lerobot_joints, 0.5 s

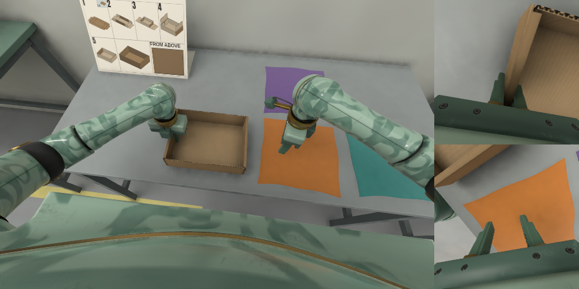R joints 48 36 -63 107 96 -120 25, 405 -169 886, -2 0 -100, 97 -25 -2, 48. L joints 36 33 -54 98 80 -113 85, 416 198 816, 0 3 -100, 1 -100 -3, 9. Torso joints 384. Base. Head 7 63. Camera 113 6 1401, 45 6 -89, 12 -99 0
{"right_j1.pos": 48.4, "right_j2.pos": 36.3, "right_j3.pos": -62.9, "right_j4.pos": 107.5, "right_j5.pos": 96.1, "right_j6.pos": -119.9, "right_j7.pos": 25.3, "right_grip.pos": 44, "left_j1.pos": 36.0, "left_j2.pos": 33.5, "left_j3.pos": -53.9, "left_j4.pos": 97.9, "left_j5.pos": 79.8, "left_j6.pos": -112.7, "left_j7.pos": 85.4, "left_grip.pos": 8, "t1.pos": 384.2, "forward.pos": 0.0, "left.pos": 0.0, "turn_left.pos": 0.0, "pan.pos": 6.9, "tilt.pos": 63.0}

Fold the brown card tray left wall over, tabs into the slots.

{"right_j1.pos": 48.4, "right_j2.pos": 36.4, "right_j3.pos": -62.8, "right_j4.pos": 107.5, "right_j5.pos": 96.0, "right_j6.pos": -119.8, "right_j7.pos": 25.1, "right_grip.pos": 44, "left_j1.pos": 36.0, "left_j2.pos": 33.4, "left_j3.pos": -53.8, "left_j4.pos": 97.8, "left_j5.pos": 79.8, "left_j6.pos": -112.5, "left_j7.pos": 85.3, "left_grip.pos": 6, "t1.pos": 384.3, "forward.pos": 0.0, "left.pos": -12.5, "turn_left.pos": 0.0, "pan.pos": 6.9, "tilt.pos": 63.0}
